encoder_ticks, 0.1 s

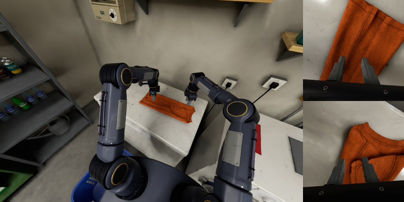R joints -6 68 25 47 -44 79 -78, 639 -54 75, 1 0 -100, -95 -32 -1, 34. L joints -7 45 -9 75 -13 58 -71, 586 202 84, 6 -6 -100, 98 21 4, 33. Torso joints 525. Base. Head 20 49. Camera 48 27 686, 62 23 -75, 34 -94 0
1975,2819,2337,2579,1552,2944,1163,34,1970,2566,1950,2898,1905,2704,1237,33,525,0,0,2048,2277,2601

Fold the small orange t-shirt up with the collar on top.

1987,2817,2349,2581,1542,2947,1058,38,1920,2555,1931,2938,1916,2673,1350,36,525,0,0,2048,2277,2601
